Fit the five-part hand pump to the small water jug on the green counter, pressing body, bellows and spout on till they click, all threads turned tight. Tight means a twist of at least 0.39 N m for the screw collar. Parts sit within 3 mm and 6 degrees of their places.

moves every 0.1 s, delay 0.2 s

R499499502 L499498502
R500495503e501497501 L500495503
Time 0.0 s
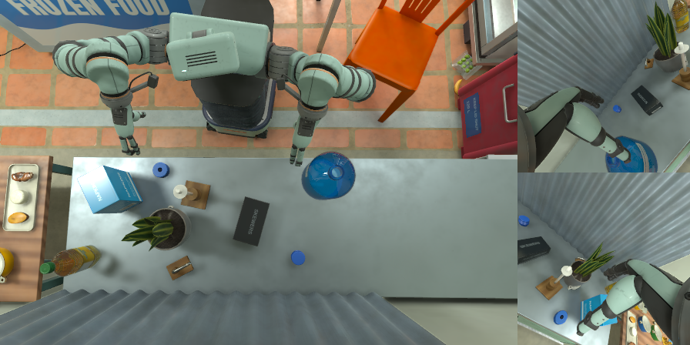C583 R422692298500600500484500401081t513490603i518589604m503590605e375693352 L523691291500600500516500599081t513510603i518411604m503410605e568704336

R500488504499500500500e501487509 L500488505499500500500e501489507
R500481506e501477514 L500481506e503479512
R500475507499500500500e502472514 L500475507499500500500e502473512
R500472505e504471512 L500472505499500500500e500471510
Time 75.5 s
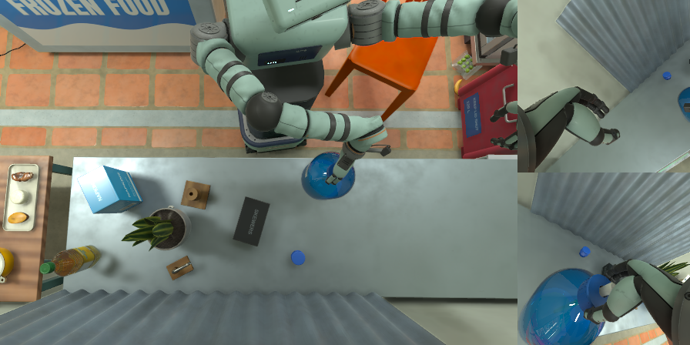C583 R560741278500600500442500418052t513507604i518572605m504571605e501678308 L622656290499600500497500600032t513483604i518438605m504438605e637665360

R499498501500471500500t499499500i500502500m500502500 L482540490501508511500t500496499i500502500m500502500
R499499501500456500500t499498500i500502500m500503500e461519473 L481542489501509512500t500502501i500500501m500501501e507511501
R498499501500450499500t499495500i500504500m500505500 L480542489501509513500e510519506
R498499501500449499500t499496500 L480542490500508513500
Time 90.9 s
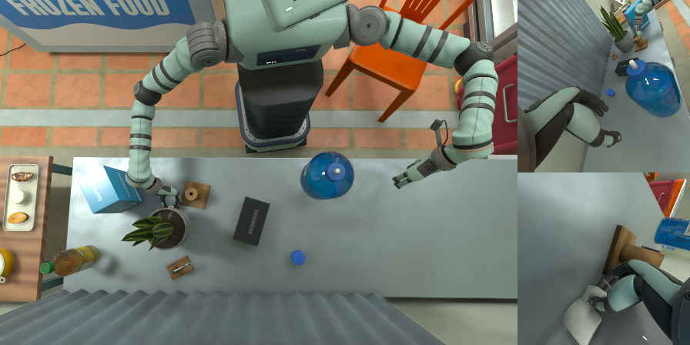C583 R412800252492563423593532516015t514525604i517554605m503551605e401757352 L603721274500600500576500565040t513487605i518434606m504434605e647701351

R500497510499509500500m501495498
R500497512499511500500
R500498513500513500500
R500499513500514500500
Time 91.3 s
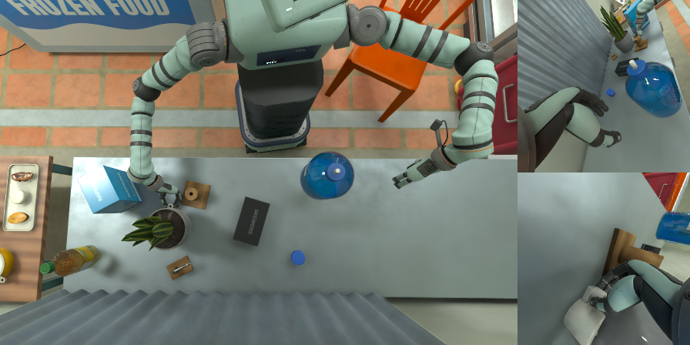C583 R412800255485563423594532508014t513525604i518553605m503551605e400757357 L603721274500600500576500565040t513487605i518434606m504434605e647701351

R500498513500515500500
R500498514500516500500
R500498514500516500500
R500498514500516500500
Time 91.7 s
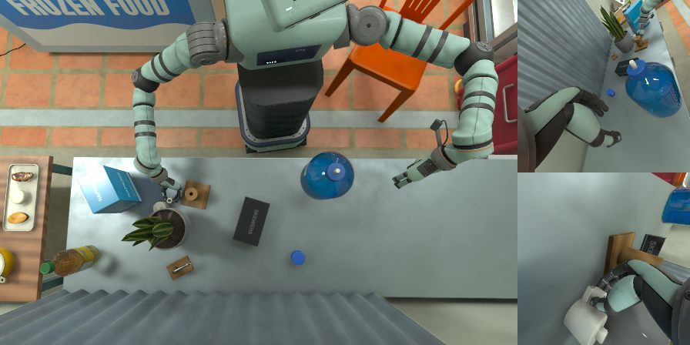C583 R411800260471563428594532491014t513525604i518553605m504551605e399758365 L603721274500600500576500565040t513487605i518434606m504434605e647701351

R500499514500517500500
R500499513500517500500
R499499513500516500500
R499499514500514500500
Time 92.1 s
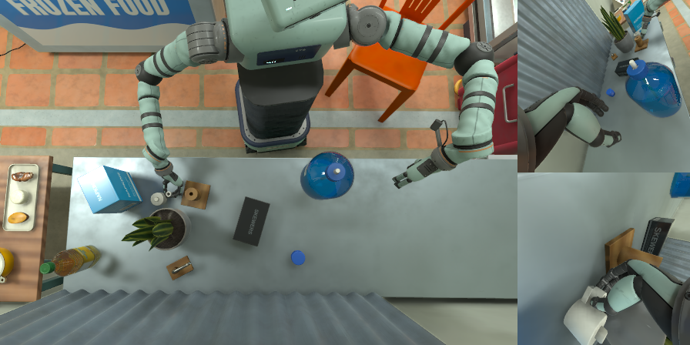C583 R410800267452563439588532465014t513525604i518553605m504551605e402761372 L603721274500600500576500565040t513487605i518434606m504434605e647701351

R500499511499510501500
R499498507499507501500
R499498504500504500500
R500499502
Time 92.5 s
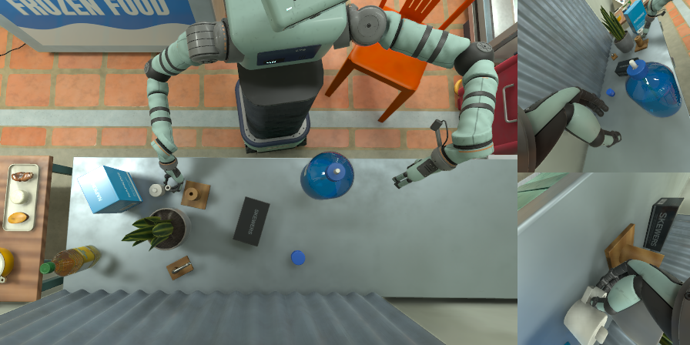C583 R410800272441563449579532448014t513525604i518553605m504551605e407767377 L603721274500600500576500565040t513487605i518434606m504434605e647701351

hold
hold
Rt501510497i499494498m500496498
Rt500503499i500498499m500498499
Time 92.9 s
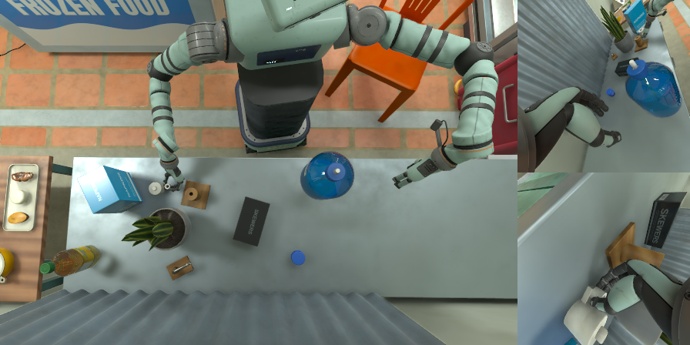C583 R409800273439562452577532444014t513525604i518553605m504551605e408768377 L603721274500600500576500565040t513487605i518434606m504434605e647701351

Rt500499500i500501500m500501500
Rt500499500i500501500m500502500
Rt500499500i500502500m500502500
Rt500498500i500502500m500503500
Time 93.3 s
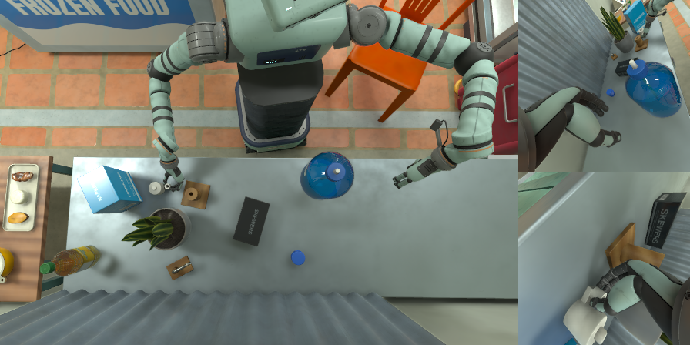C583 R409800273439562452577532444017t513523604i518554605m504551605e408768377 L603721274500600500576500565040t513487605i518434606m504434605e647701351

Rt499495500i500506500m500507500
Rt499489500i500511500m500513500
Rt500485500i500515500m500517500
Rt500482500i500517500m500518500
